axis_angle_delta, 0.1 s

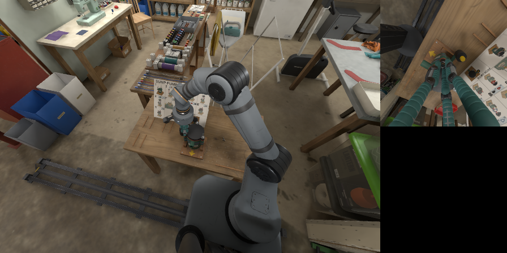R 399 321 215, -1 -1 -100, 21 98 -1, 15. Base. Head 15 57. Camera 7 187 914, 52 14 -84, 25 -97 0

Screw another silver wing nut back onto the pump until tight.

position: 0.2 -0.1 0.0; rotation: 0.00 -0.01 -1.00 29.7; gripper: 0.0
base: 0.0 0.0 0.0
